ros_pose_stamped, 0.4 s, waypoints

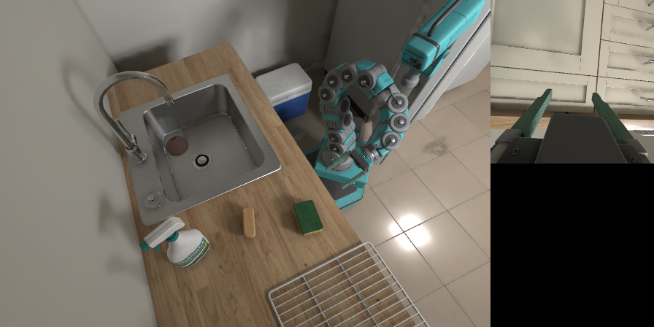R 371 -11 42, 75 -60 -29, 63 78 0, 80. Camera 896 -94 983, -43 -25 -87, -37 93 -9
pose: {position: {x: 0.3713, y: -0.0111, z: 0.0425}, orientation: {x: 0.267, y: 0.758, z: -0.196, w: 0.562}}
gripper: {position: 0.0800}

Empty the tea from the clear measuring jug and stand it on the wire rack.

pose: {position: {x: 0.3709, y: -0.0110, z: 0.0840}, orientation: {x: 0.267, y: 0.757, z: -0.197, w: 0.563}}
